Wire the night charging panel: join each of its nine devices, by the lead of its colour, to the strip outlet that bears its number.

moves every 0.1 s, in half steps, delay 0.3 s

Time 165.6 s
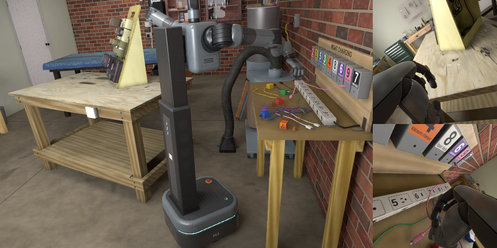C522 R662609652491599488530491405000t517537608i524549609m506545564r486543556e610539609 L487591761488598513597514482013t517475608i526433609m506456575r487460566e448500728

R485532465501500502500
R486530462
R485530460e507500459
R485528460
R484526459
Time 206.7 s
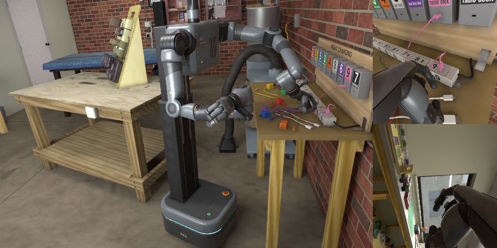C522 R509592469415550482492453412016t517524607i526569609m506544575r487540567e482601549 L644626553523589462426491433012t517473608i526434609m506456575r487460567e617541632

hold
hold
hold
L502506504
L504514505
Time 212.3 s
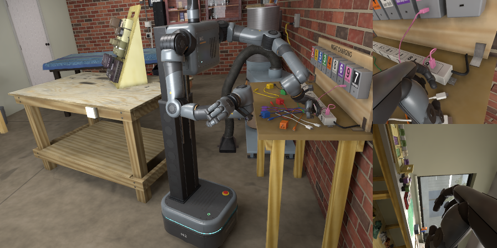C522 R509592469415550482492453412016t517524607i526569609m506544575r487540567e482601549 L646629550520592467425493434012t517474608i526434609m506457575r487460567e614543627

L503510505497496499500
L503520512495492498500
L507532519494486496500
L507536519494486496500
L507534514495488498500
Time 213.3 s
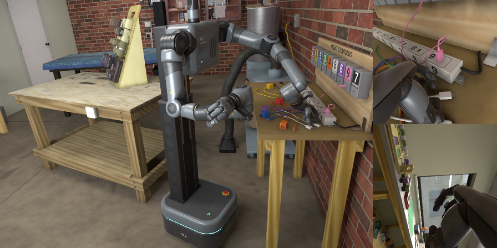C522 R509592469415550482492453412016t517524607i526569609m506544575r487540567e482601549 L648640554528589464433491426011t517473608i526434609m506457575r487460567e612549627

Lt499501500
hold
L500508500
Lt498500500
Lt499495500i500505500
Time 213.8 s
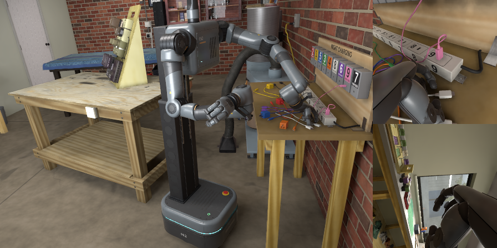C522 R509592469415550482492453412016t517524607i526569609m506544575r487540567e482601549 L648640554527589463433490426012t518474607i526434609m506457575r487460567e612550627

L499506498
hold
Li500505500
L501506502i500505500
Lt499498500
Lt499497500i500505500
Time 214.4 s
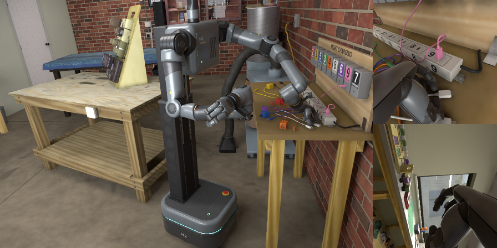C522 R509592469415550482492453412016t517524607i526569609m506544575r487540567e482601549 L648640554527589463433490426006t519470608i525439609m506457575r487460567e612550627

Lt499496500i500505500
Lt499495500i500505500
Lt499498499i500502499
Lt500493496i500505496m500500498r500500498
Lt500489495i499509494m500500497r500500497
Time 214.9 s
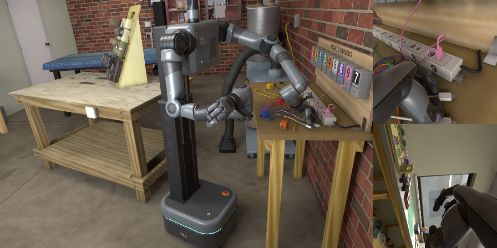C522 R509592469415550482492453412016t517524607i526569609m506544575r487540567e482601549 L648640554528589464433490426001t519469608i525445609m506457575r487460567e612550626

Li499509494
Li499509495m500500497r500500497
Lt500493498m500500497r500500497
Lm500500497
Lt501494498i500506497
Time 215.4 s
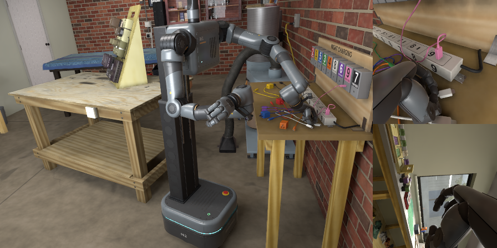C522 R509592469415550482492453412016t517524607i526569609m506544575r487540567e482601549 L648641554528589464433491426000t518461605i524451606m506457572r487460564e612550626

Lt500500499i500499499m500500501r500500501
L500502500t500509503i501488502m500500505r500500504
Lt500512502i502484502m500500506r500500505
Lt500511502i502485502r500500504
hold
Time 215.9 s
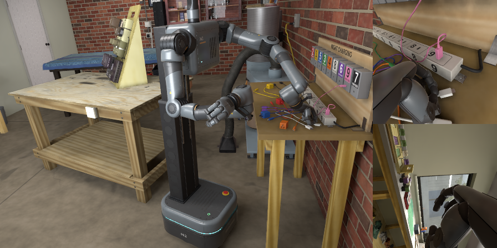C522 R509592469415550482492453412016t517524607i526569609m506544575r487540567e482601549 L648641554528589464433491426000t518461606i524450607m506457570r487460562e612550626

Lt499505500
Lr500500501
hold
Lt500499500i500501500
L500498500
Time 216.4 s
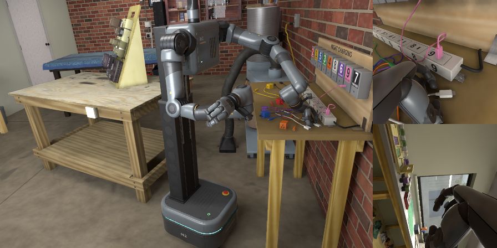C522 R509592469415550482492453412016t517524607i526569609m506544575r487540567e482601549 L648641554528589464433491426012t517474607i526433609m506457575r487460566e612550626

L500494500
L501492502
L501490502
L500492500
hold
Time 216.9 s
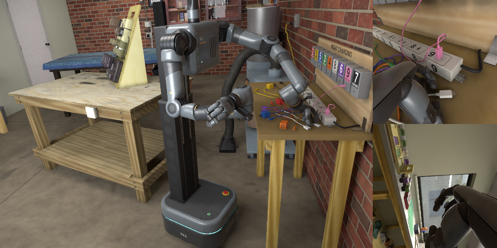C522 R509592469415550482492453412016t517524607i526569609m506544575r487540567e482601549 L648640554528589464433491426012t517474607i526434608m506457575r487460567e612549626

hold
L499500498501500502500
L501504497504502503500
L502506499
L502508499503502501500
L500508500503502501500
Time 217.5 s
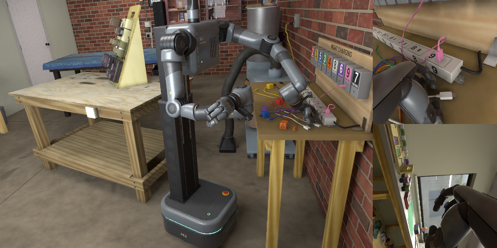C522 R509592469415550482492453412016t517524607i526569609m506544575r487540567e482601549 L648639554527589464434491426011t517474607i526434608m506457575r487460567e613549627

L500506500
L501504502
hold
hold
L500504500t500496500i500504500
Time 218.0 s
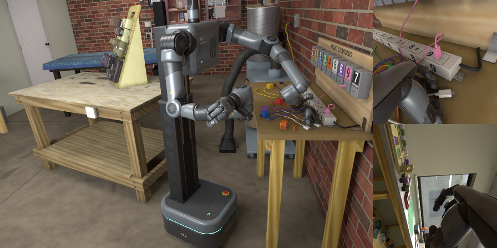C522 R509592469415550482492453412016t517524607i526569609m506544575r487540567e482601549 L648641554526591466432492427011t517474607i526434608m506457575r487460567e612550625

hold
L501506502i500504500
Lt500497501i500504501
L501508502i499504501
L501510502t499498501i499505500
Lt499498501i499505500
Lt499497501i500505500
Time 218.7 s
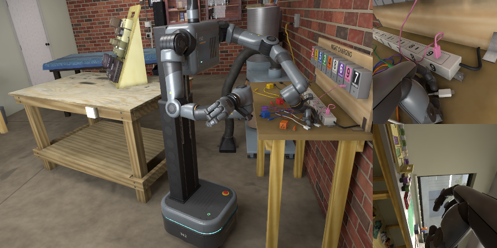C522 R509592469415550482492453412016t517524607i526569609m506544575r487540567e482601549 L648641554526590466432492427006t518470607i525439609m506457575r487460567e611550625

Li500505500
Lt499497501i500505500
Lt499499500i500502499
Lt499495499i499505497m500500498r500500498
Lt500491497i499508495m500500497r500500497
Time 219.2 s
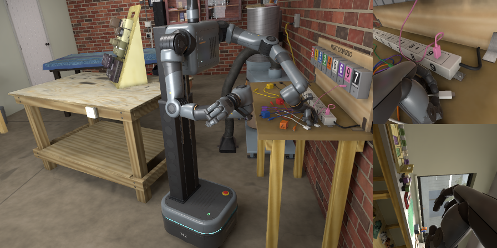C522 R508592469415550482492453412016t517524607i526569609m506544575r487540567e482601549 L648641553526590466432492427000t519467607i524447609m506457575r487460567e611550625

Lt500490497i499509495
Lm500500497r500500497
Lt500489496m500500497r500500497
L502506504i499508495m500500497r500500497
L502502504m500500497r500500497
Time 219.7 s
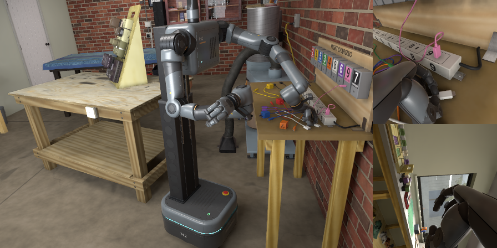C522 R508592469415550482492453412016t517524607i526569609m506544575r487540567e482601549 L648641553526590466432492427000t519466606i524449608m506457572r487460565e611550625

L499494503
L496480502m500500497r500500497
L492464502t502492497i500507496m500500497
L487454502t502496499i500504498m500500497r500499498
L481446502
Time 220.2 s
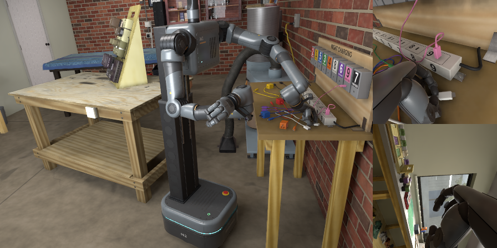C522 R509592469415550482492453412016t517524607i526569609m506544575r487540567e482601549 L648641554525591466432492427000t517465606i524450608m506456568r487460560e612550626

L479440503500498500500t502495499m500499498r500499499
L478432504i499505497r500499499
L476426505500496500500t501493497i499506496r500499499
L476416505498494501500t502492496i500508495r500499499
L478404506497494499500t502491496i499509494
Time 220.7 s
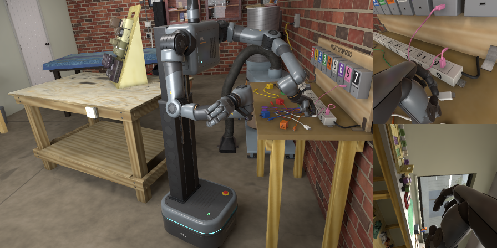C522 R509592469415550482492453412016t517524607i526569609m506544575r487540567e482601549 L644628555526590466433492427000t517464607i524450609m506456564r487459558e616542629

L481392507496492497500t502490496i499510494
L484384508494490496500t502489495i499511493
L484376508490488494500t503489495
L485372510488486493500i499511492
L486372511485486492500
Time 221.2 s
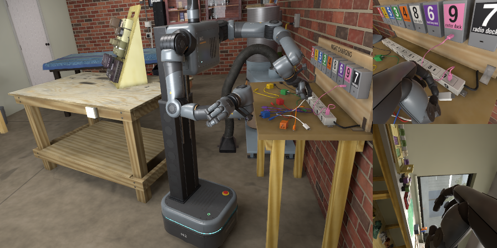C522 R509592469415550482492453412016t517524607i526569609m506544575r487540567e482601549 L638604557529589466436491424000t516463607i524450609m506455563r486458556e619529634

L488372517484486490500
L491376527484486490500e492426535
L494382538485488492500e486416545
L497388553486488494500e480414559
L501398566487486495500e479432572
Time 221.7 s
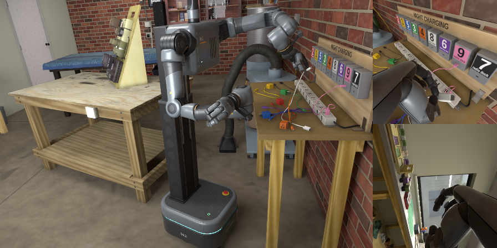C522 R509592469415550482492453412016t517524607i526569609m506544575r487540567e482601549 L634570560539582459445486418000t515463607i524451609m506455563r486458556e620513642

L507412579487486495500e482456587
L514432593490488498500e483478597
L521450603491488500500e479492608
L524468613494488501500e471502614
L525484621496488502500e461512617
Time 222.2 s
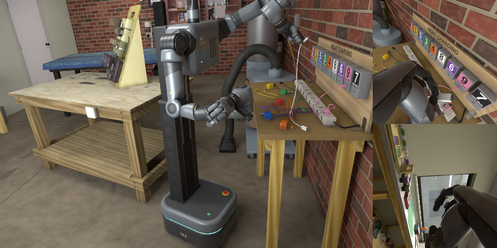C522 R509592469415550482492453412016t517524607i526569609m506544575r487540567e482601549 L634541575550573453453477415000t515463607i524451609m506455563r486458556e615494659

L525492626497486504500e450518617
L528496626497486504500t503489495
L528496626497488504500
L527498629498488505500t503491496i499509494r500499500
L527496629498488505500t503495498i500506496
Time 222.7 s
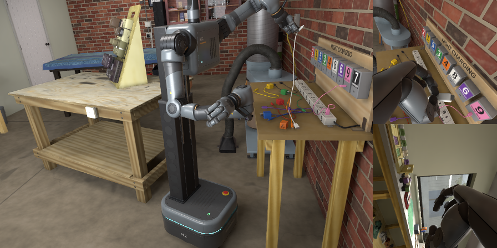C522 R509592469415550482492453412016t517524607i526569609m506544575r487540567e482602549 L641533609554571455464471411000t515463607i524451609m506455563r486458556e602497697

L526498627497486504500
L525502621497488504500
L524510609500488504500
L520518588501488506500
L515532553503490505500
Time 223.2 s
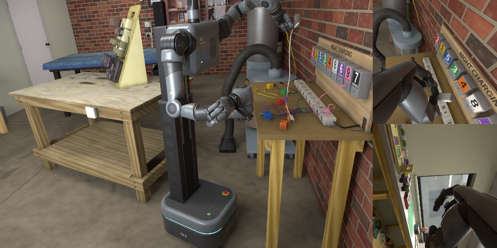C522 R509592469415550482492453412016t517524607i526569609m506544575r487540567e482602549 L649532644556572459476467409000t515463608i524451609m506455563r486457556e577506719

L507544514503492507500
L498554472506492508500
L493564439506490508500
L491574418507490510500
L492582410510492511500
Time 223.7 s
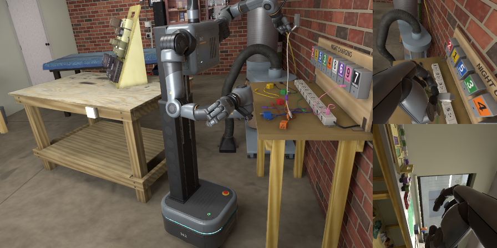C522 R509592469415550482492453412016t517524607i526569609m506544575r487540567e482602549 L652540659555576465486467407000t515463608i524451609m506455563r486457556e573506721

L494590414510492511500
L498596423510492511500t503494497e598502413
L504602434511492510500e587506409
L510602446511494510500t503493497i500507495e573516412
L515602457510494511500t503492496i499508494e558526418
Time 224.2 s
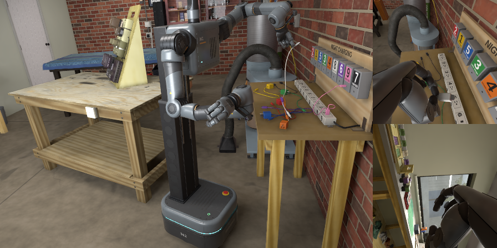C522 R509592469415550482492453412016t517524607i526569609m506544575r487540567e482602549 L650560640551582475495473404000t515463608i524451609m506455563r486457556e595504708

L521590465510496511500t503491495i499509493
L530574474508498507500t503490495i499510492
L540558481505498506500t503488495i499511492
L550540485504498505500
L557526486
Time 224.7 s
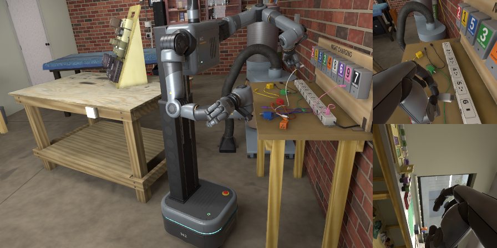C522 R509592469415550482492453412016t517524607i526569609m506544575r487540567e482602549 L654587626544589487504484401000t515463607i524451609m506455563r486457556e614509684

L560516486503500501500t504490495
L558512487t504490495
L550508489500500500500
L539504492
L525502497t504491495
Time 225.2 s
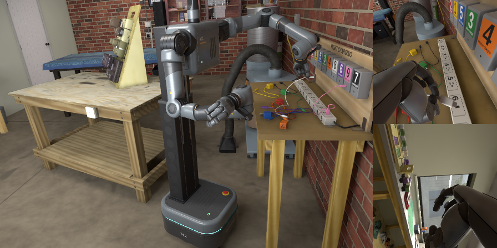C522 R509592469415550481492453412016t517524607i526569609m506544575r487540567e482601549 L667598622540591492506488401000t515461607i524451609m506455563r486457556e619516673

L514502498t503494497i499508494
L506500499500500500500t503496498i500506495
hold
hold
hold
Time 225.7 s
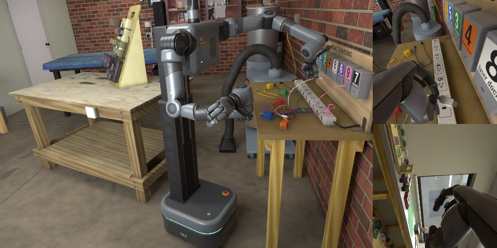C522 R509592469415550482492453412016t517524607i526569609m506544575r487540567e482601549 L677600620540591492507488401000t515461607i524451609m506455563r486457556e621519667

L500500500498494501500
L497500499496488502500
L497498499495478504500
L497498499494470505500
L496498497492466506500
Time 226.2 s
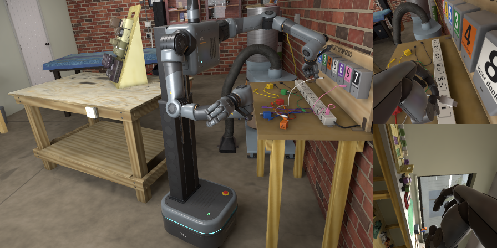C522 R509592469415550482492453412016t517524607i526569609m506544575r487540567e482601549 L677600620540592492510488401000t515461607i524451609m506455563r486457556e621519667

L495498498491466509500
L496496500491466509500
L496498500492468506500
L497498499494474505500
L499498498497484504500
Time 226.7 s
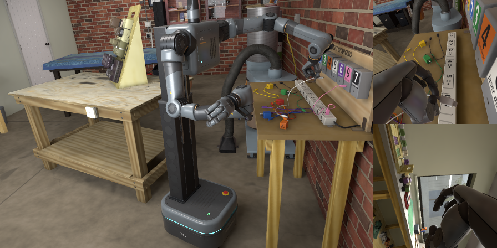C522 R509592469415550482492453412016t517524607i526569609m506544575r487540567e482601549 L676599619536593497535483408000t515461607i524451609m506455563r486457556e622522664

L500500500498492501500
hold
hold
hold
L511500499
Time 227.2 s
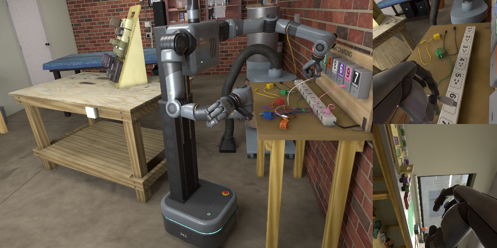C522 R509592469415550482492453412016t517524607i526569609m506544575r487540567e482601549 L675599619532595499554481418000t515461607i524451609m506455563r486457556e622524662

L523498498502502499500
L533498495
L537498493
L535500494500502500500
L531500496
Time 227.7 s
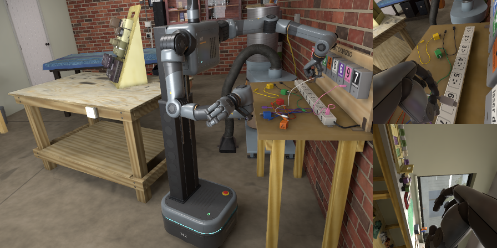C522 R509592469415550482492453412016t517524607i526569609m506544575r487540567e482601549 L678599619533595499553481417000t515461607i524451609m506455563r486457556e622524660

L523498498
L516498497
L512500497
L510500497
L508500498
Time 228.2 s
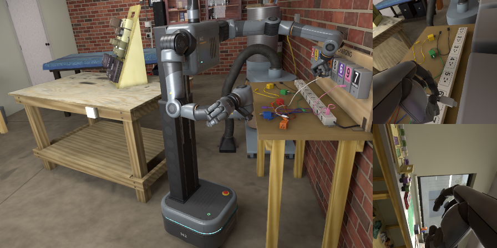C522 R509592469415550482492453412016t517524607i526569609m506544575r487540567e482601549 L687599618532595499552482417000t515461607i524451609m506455563r486457556e622527652

L506500499
Lt503495498i499507495
Lt503494497i499508494
Lt503492497i499509494
Lt504491496i499510493
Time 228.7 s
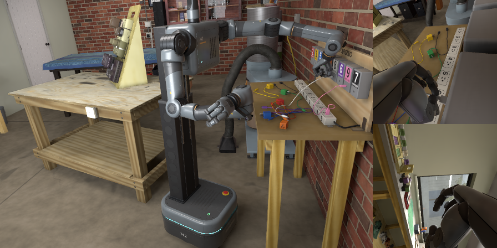C522 R509592469415550482492453412016t517524607i526569609m506544575r487540567e482601549 L689599617532595499552481417000t515461607i524451609m506455563r486457556e622528649

L504500500t504489495i499513491
L508500498t505486492i499515488
L512500497
hold
hold
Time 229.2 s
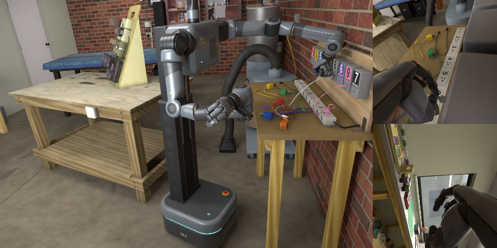C522 R509592469415550482492453412016t517524607i526569609m506544575r487540567e482601549 L689599618532595499552481417000t515460607i524451609m506455563r486457556e622528649

hold
hold
hold
hold
hold
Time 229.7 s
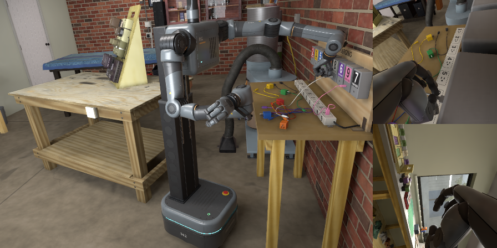C522 R509592469415550482492453412016t517524607i526569609m506544575r487540567e482601549 L689599617532595499552482417000t514460607i524451609m506455563r486457556e622529648

hold
L508502498
L510502497t506485491i499518486
L513504498t506484490i499518485
L515504499
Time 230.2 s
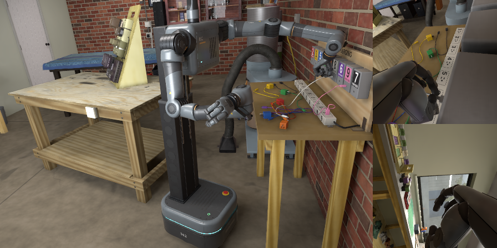C522 R508592469415550482492453412016t517524607i526569609m506544575r487540567e482601549 L689599617532595499552482417000t514460607i524451609m506455563r486457556e622529648

L517504498
L516504497
hold
hold
hold
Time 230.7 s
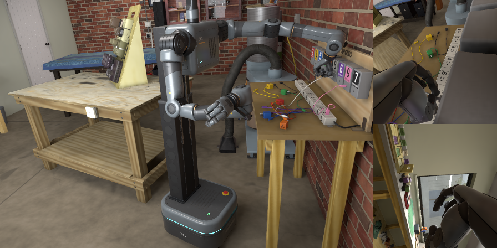C522 R508592469415550482492453412016t517524607i526569609m506544575r487540567e482601549 L690599617532595499552482417000t513458606i524451609m506455563r486457556e621529646

L504500500
L500500500501500497500t507487492i499517486
L498502501502500490500t507488493i499515488
L497502499505498482500t506489494
L497498499505496478500t506490494i499514489
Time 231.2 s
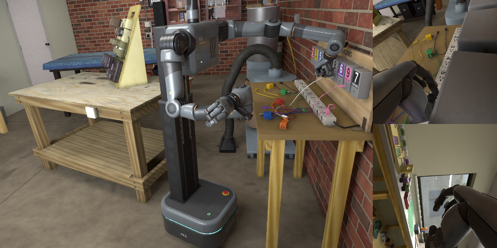C522 R509592469415550482492453412016t517524607i526569609m506544575r487540567e482601549 L691599617533594499552481417000t513458606i524451609m506455563r486457556e622529647

L496498497504498480500t505492496i499512491
L499500498503498488500t505496498i499508494
Lt505497499i500507495
L500500500500500500500
Lt505495498i500508494
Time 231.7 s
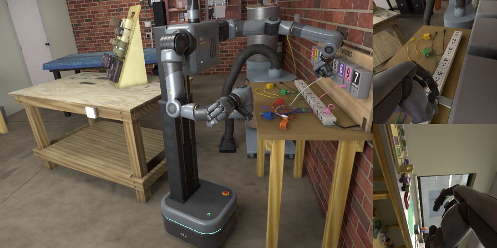C522 R509592469415550482492453412016t517524607i526569609m506544575r487540567e482601549 L691599617546589503551476417000t513458606i524451610m506455563r486457556e622526651

hold
Lt504499498i500502496m500500502r500501502
Lt503508500i501491499m500501507r500501505
Lt503514501i501483500r500502508
Lt503515502i502482501m500500506r500501506
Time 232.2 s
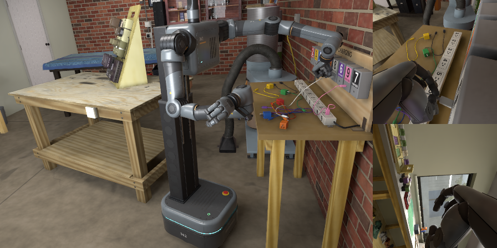C522 R509592469415550482492453412016t517524607i526569609m506544575r487540567e482601549 L690599617548588504551476417000t514459607i524451610m506455563r486457556e622526651

Lt503514502m500500506r500501505
Lt501506500i500496500r500501503
hold
Lt500499500
hold
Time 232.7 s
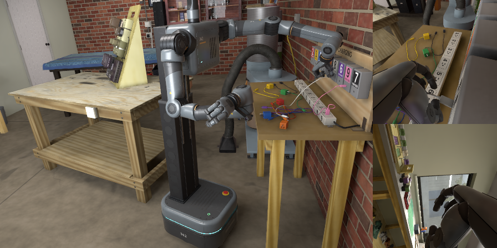C522 R509592469415550482492453412016t517524607i526569609m506544575r487540567e482601549 L690599617548588504551476417013t517475608i526433609m506456573r487459565e622526651

hold
L494496501
L489490501
L481484502
L474478501
L470474503
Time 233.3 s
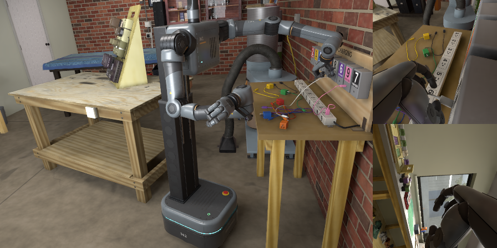C522 R509592469415550482492453412016t517524607i526569609m506544575r487540567e482601549 L690598617548588504551476417014t518475608i526433609m506456575r487460566e622525652

L471476501
L479482502
L486490502
L494496501
hold
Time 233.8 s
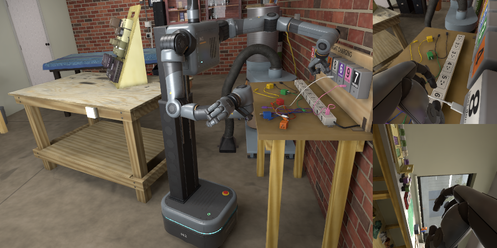C522 R509592469415550482492453412016t517524607i526569609m506544575r487540567e482601549 L684593618548588504550476417014t518475608i526433609m506456575r487460566e622521658

hold
hold
L492498502i500499500
L481498502500502500500
L468498507500504500500
L454498507499506503500
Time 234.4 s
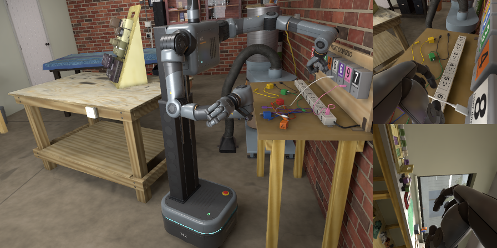C522 R509592469415550482492453412016t517524607i526569609m506544575r487540567e482601549 L682592618548588504551476417014t518475608i526433609m506456575r487460566e622520659

L441500502499510503500
L431504496500516504500
L425514483500526504500e495484518
L424522468501532506500e498492505
L426530453503538507500e503504488
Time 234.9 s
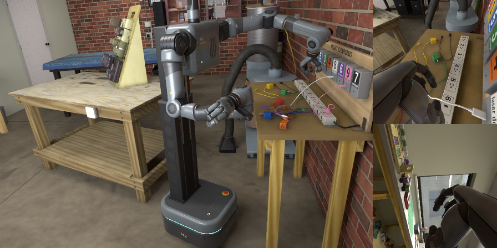C522 R509592469415550482492453412016t517524607i526569609m506544575r487540567e482601549 L670592619547588500545476414014t518475608i526432609m506456575r487460566e620517668

L430536443503544507500e505508478
L431540436503548507500e507512463
L431540436506550508500e507516454
L431540436508550507500e505516446
L430540434509548505500
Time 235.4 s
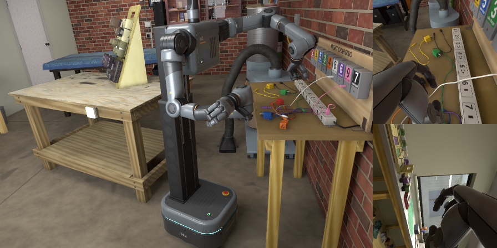C522 R509592469415550482492453412016t517524607i526569609m506544575r487540567e482601549 L651598609541590488518479404014t518475608i526432609m506456575r487460566e621517666

L429540432509548505500
L432540433511548504500
L437542439512546503500
L445544446512542501500
L457546461510534502500
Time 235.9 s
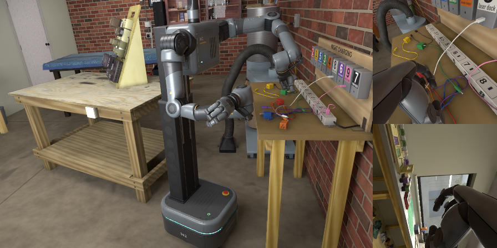C522 R509592469415550482492453412016t517524607i526569609m506544575r487540567e482601549 L630610589527594479469487406014t518475608i526432609m506456575r487460566e622523647

L469546473507526501500
L485542487504518500500
L496534497503510501500
L504524503500504500500
L503516505500502500500
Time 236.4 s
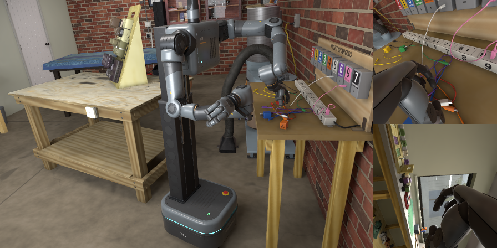C522 R509592469415550482492453412016t517524607i526569609m506544575r487540567e482601549 L618623577519596481440495420014t518475608i526432609m506456575r487460566e619530634

L502508504
hold
hold
hold
L501502502497500504500
